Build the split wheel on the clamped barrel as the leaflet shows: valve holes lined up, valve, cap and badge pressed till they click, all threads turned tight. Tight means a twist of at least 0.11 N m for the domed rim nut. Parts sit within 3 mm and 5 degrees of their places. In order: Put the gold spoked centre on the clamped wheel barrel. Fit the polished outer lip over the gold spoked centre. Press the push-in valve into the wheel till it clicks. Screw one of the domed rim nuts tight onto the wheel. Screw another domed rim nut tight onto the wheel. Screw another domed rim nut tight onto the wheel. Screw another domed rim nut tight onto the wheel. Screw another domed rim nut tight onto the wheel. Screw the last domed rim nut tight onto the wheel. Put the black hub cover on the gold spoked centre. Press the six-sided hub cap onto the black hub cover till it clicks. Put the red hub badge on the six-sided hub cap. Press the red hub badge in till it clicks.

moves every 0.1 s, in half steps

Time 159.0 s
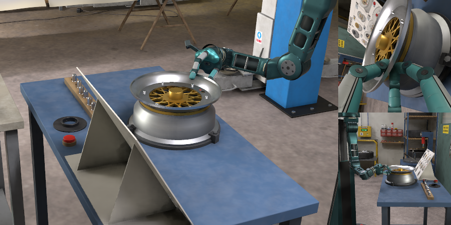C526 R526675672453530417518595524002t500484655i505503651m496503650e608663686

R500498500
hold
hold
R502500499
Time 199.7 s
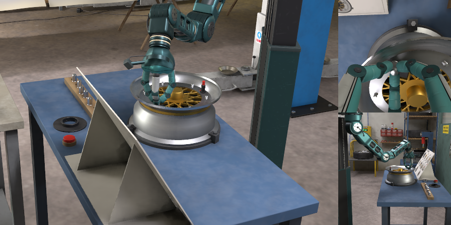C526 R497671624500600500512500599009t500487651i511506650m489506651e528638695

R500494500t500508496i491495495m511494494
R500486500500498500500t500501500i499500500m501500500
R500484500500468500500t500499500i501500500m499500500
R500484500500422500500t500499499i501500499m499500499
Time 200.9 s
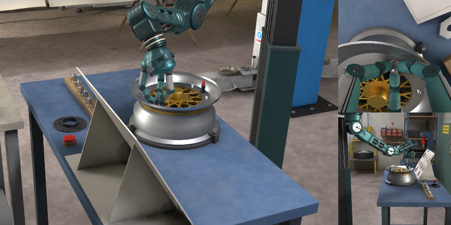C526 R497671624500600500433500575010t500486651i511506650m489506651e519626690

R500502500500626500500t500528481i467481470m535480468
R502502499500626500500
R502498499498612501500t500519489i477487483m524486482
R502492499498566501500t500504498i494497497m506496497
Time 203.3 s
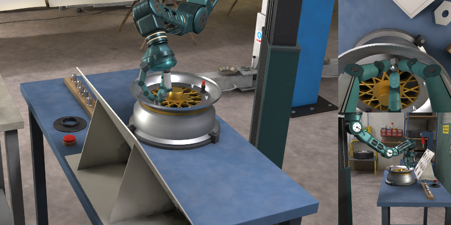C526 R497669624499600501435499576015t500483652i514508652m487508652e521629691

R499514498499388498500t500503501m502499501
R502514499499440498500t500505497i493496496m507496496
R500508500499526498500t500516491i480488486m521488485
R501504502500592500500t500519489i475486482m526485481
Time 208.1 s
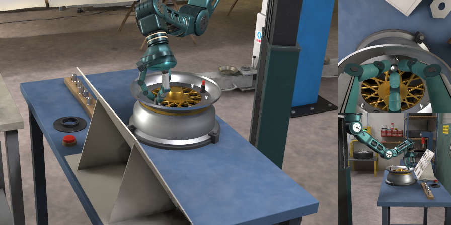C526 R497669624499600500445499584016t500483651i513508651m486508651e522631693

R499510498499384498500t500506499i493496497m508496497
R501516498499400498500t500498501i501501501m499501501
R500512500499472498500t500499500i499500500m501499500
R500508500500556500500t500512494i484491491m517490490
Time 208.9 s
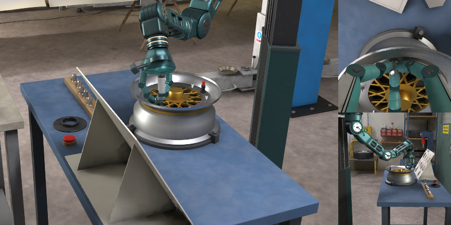C526 R497672624501600501485499599008t500487650i510506650m489506651e524634694

R502490499498584501500t500510495i487492492m514492492
R502484499499534502500t500499500i500500501m500500501
R502482499499468502500t500499500i501500500m499500500
R500482500501414502500t500498499i501501499m499501499
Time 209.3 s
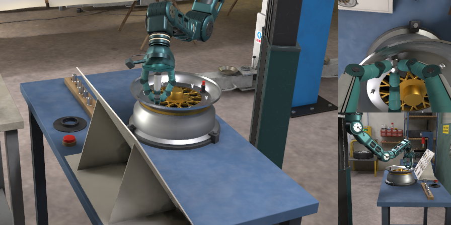C526 R497669624500600500494500600013t500485651i513507652m488507652e527637695

R498492501500386500500t500498500i500500498m499501499
R498498501500378500500t500498502i502501501m500500501
R498508499499382498500t500501502i503502502m501499501
R499516498499386498500i503502502m502499501
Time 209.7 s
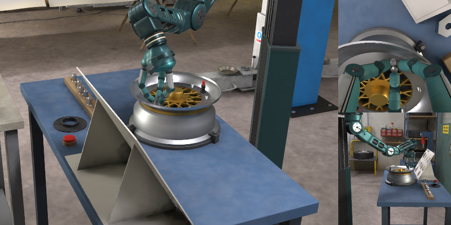C526 R497670624500600500421500561015t500484652i514508652m487507652e519626690

R502514499499414498500t500500501i501500500m501500500
R502506501499456498500t500511494i485491491m515491490
Rt500522486i472484479m528484478
hold
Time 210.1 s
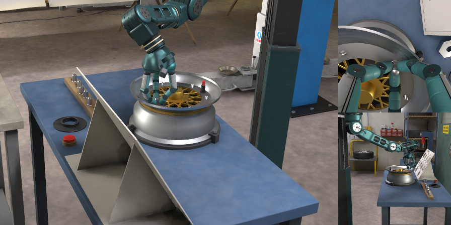C526 R497671624501600500407501536009t500487651i512507650m489506651e516617685

Rt500517490i476486483m524486482
Rt500518490i475486483m525485481
Rt500518489
R498496499i475486482
Rm526485481
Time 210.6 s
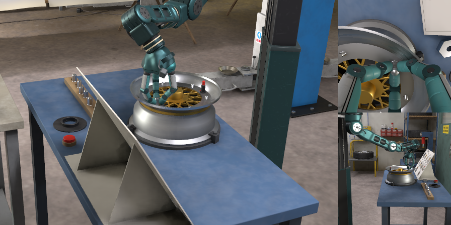C526 R497671624501600500407501536009t500487651i512507650m489506651e516616685

hold
Rt500521486i472484478m529483476
Rt500524484i469482474m532481472
R498496501498508501500t500527482i466481470m535480468
R498496499501544502500t500526482
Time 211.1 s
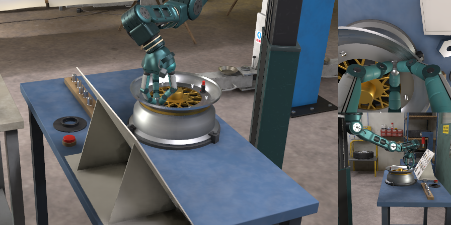C526 R497671624501600500407500538009t500488650i511507650m489506651e516617686

R498496499501586502500
R498496501498612501500
R498496501498622501500
R498496501500624500500
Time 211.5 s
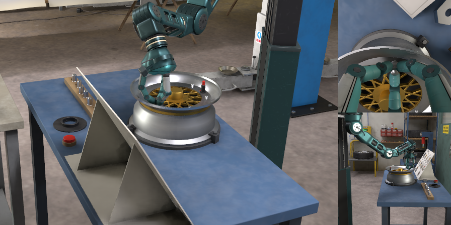C526 R497671624500600501454500589008t500488650i511506650m489506651e522632693

R498496501501620502500t500523485i470483476m531482474
R498490501499582502500t500510495i486492492m514492491
R498482501t500499500i500500501m501500500
R498480501498468501500t500499500i501500500m499500500
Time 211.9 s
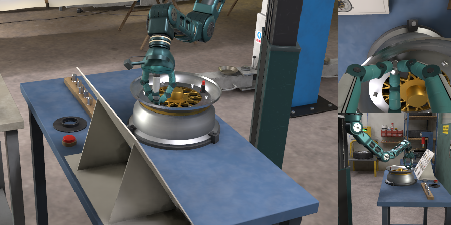C526 R497671623500600500511500599011t500487651i512507651m488507652e528637695

R499484502500414500500t500498500i501501499m500500499
R499496504502384499500t500497500i501501499m500500499
R500502500502376499500t500498502i501501502m499501501
R501508498499378498500t500501502i499500502m498501501
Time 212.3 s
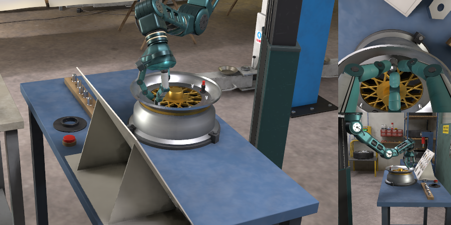C526 R496668624499600501444499583014t500484651i513508651m487507652e521629691

R502516499499386496500
R502516501499440496500t500504498i494497497m507496497
R501508502499526498500t500505497i494496496m509495496
R501504502500592500500t500507496i492495495m512493495
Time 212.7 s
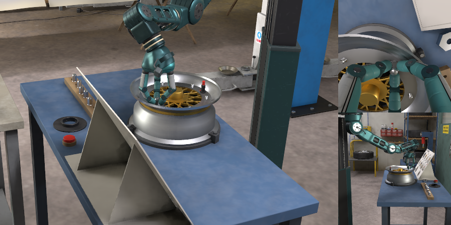C526 R497671623500600500417500556012t500485652i511506651m487507652e518622688

R501502502500618500500t500508497i492495496
R500500500500624500500i491495496m511494495
R502500499500626500500t500510496i490494495m512493494
R502498499498604501500t500505497i495497497m507496496
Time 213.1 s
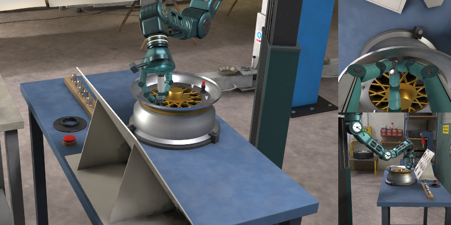C526 R497671624501600501487499599010t500486652i511506651m488507652e526635694

R501490498498556501500t500500499i500500499m501500500
R499486498499496502500t500499500i501500500m499500500
R499486498501434502500t500498500i501501500m499501500
R500494500500394500500t500497500i501501499m499501499
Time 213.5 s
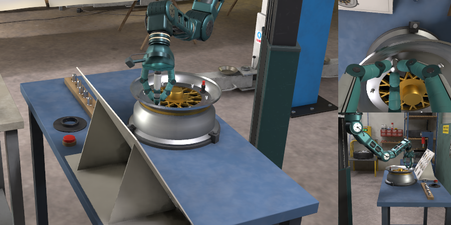C526 R497669624500600501492499600014t500484652i512507652m487508653e526635694

R498496501500378500500t500496500i502501499m498501499
R498502501499378498500t500502500i501500501m501500500
R498510499499384498500t500508498i492495497m510494496
R502516499499410498500t500501500i500500501m501499500
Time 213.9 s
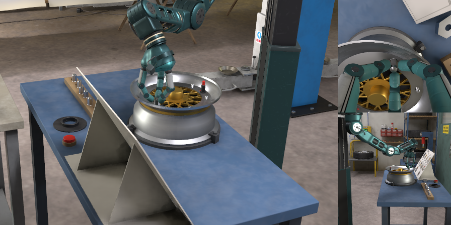C526 R496670624500600500420499560013t500484652i512507651m488507652e518623688

R502510499499490498500t500502499i498499499m503498498
R500508500500570500500t500514493i485491490m518489488
R501504502500614500500t500524486i472484478m530483477
R501500502500624500500t500529480i466481470m535480468
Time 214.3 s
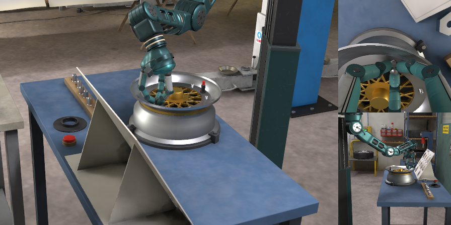C526 R497671624500600501439499579009t500486651i510506650m489506651e521629691

R500500500498626501500
R500498500498618501500t500522486i474485479m527484478
R500492500498574501500t500507497i490495495m510494495
R499484498499520502500t500499500i501500500m499500500
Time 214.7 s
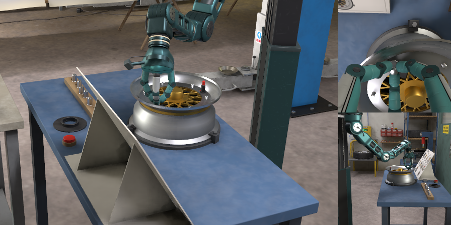C526 R497671624501600500510500599009t500486651i510506650m489506651e528637695

R499484498501456502500t500498500i501501500
R500486500500406500500t500498500i501501499m499500499
R499494502500382500500t500497500i502501499m499501499
R498500501499376498500t500500502i501501502m500500502
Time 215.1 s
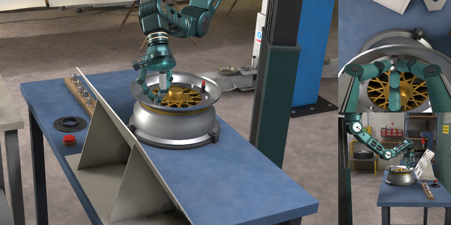C526 R497669624499600501460499591013t500484651i512507650m487507651e523632693

R499508498499380498500t500502502m501499502
R501516498499390498500t500503501
R502514499499456498500t500502499i499499499m502499499
R500506500499544498500t500506496i493496496m508495495
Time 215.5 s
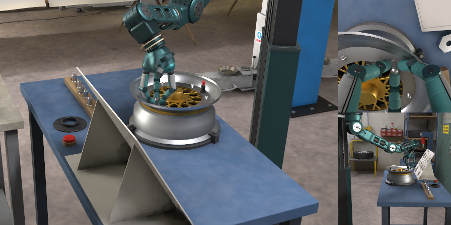C526 R497671623500600500412500547014t500485653i513507652m487508653e517620687

R499502502500602500500t500508496i490494495m512493493
R501500502500620500500t500508497m512493494
R500500500498624501500t500509497i491495496m512493494
R500500500498624501500t500510496i490494495m513493493
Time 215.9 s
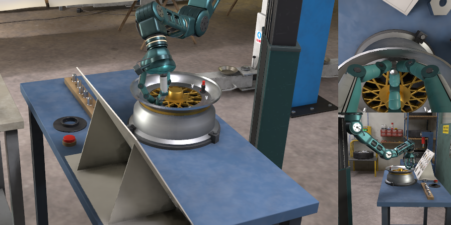C526 R497671624500600501470500596010t500486652i511506651m488507652e524634694

R500500500498594501500t500511495i489494494m514492492
R501500498500546500500i488493493m516491491
Rt500512494i486492492m517490490
hold
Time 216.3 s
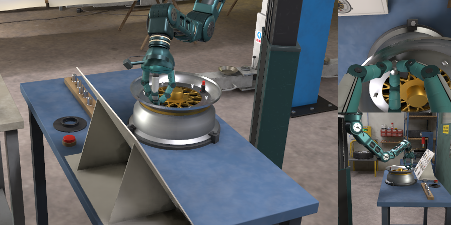C526 R497671624501600500513500599010t500486652i511506651m488507652e528637695

hold
R500494500t500506498i493496497m508495496
R500488500501496502500t500499500i501500500m500500501
R500484500500468500500m499500500
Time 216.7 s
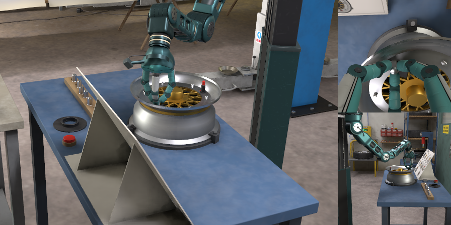C526 R497670624500600500510500599013t500485653i512507652m487508654e528637695

R500484500500422500500t500499499i501501499m499501499
R499492502500390500500t500498500i501501499m499501499
R498500501500378500500t500499500i501501501m500500499
R499506498499380498500t500504498i496498498m506496497
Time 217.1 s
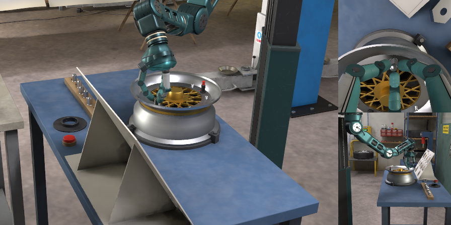C526 R497669624499600500438499579015t500484652i513508652m487508652e522630692

R499514498499386498500t500516492i482489489m520488488
R502516499499424498500t500519490i478487485m523487485
R500512500499508498500t500512494i486492492m517490490
R498514501502582499500t500510495i488493493m515491491
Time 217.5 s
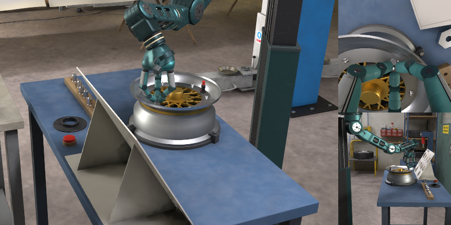C526 R497670624500600499419500559007t500488651i509505650m490506651e517621687

R501514502502618499500t500509496i490494494m514492492
R501514502502626499500t500505498i495497498m508495496
R500514500500626500500t500502499i499499500m505497498
R500510500500612500500m503498499
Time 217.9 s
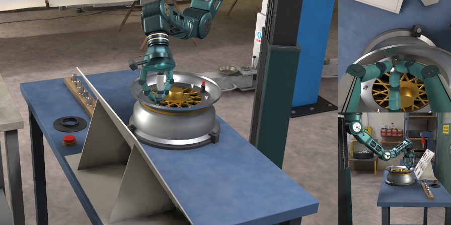C526 R497670624500600500492500600009t500486651i510506651m489506651e525634694

R500504500500568500500t500501500i499500500m501499500
R499498498500512500500t500500499i500500499m500500499
R499496498500448500500t500499499i501500499m499500499
R500496500500402500500t500498499i501501499m499501499
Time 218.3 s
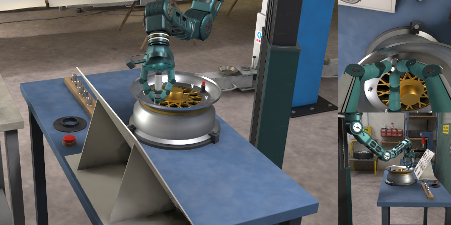C526 R497669624501600501486499599011t500486651i511507650m488507651e526636694

R498496501498380501500t500497501i502501500m498501500
R498500501498378501500t500500502i500500502m497502502
R498508499498386501500
R499516498499400498500t500503501m498501501
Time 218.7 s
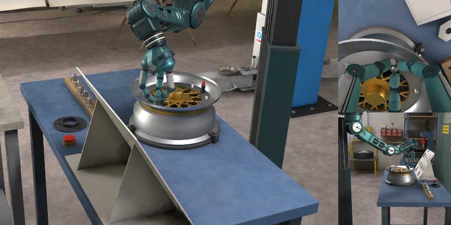C526 R497670624499600500417499556015t500484653i512507652m485509652e519624689

R500514500499472498500t500504498i495497497m507496497
R500506500500558500500t500505497i494496496m508495496
R501502504500608500500t500508496i492495495m510494495
R501500502500624500500i492495496m510494496
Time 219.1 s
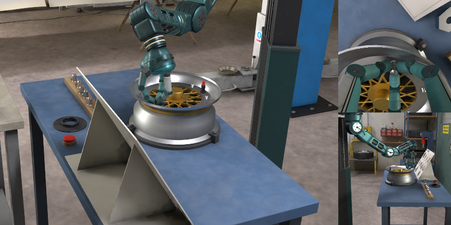C526 R497671624500600501444500583011t500486652i511506651m488507651e520628691

R501500502500626500500t500509496i491495495m510494495
R502500499498622501500t500508497i492495496m509495496
R502494499499586502500t500503499i496498498m504498498
R502486499499534502500t500499500i501500500m500500499
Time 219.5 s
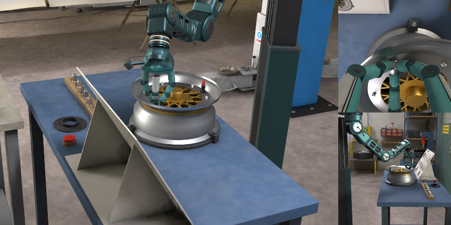C526 R497671624501600501511499599012t500485652i511506651m487507652e528637695

R500484500499468502500t500498500m499501500
R500488500500416500500t500498499i501501499m498501499
R498496501500386500500t500497500i502501500m498501500
R498498499500378500500t500501500i501500501m500500501
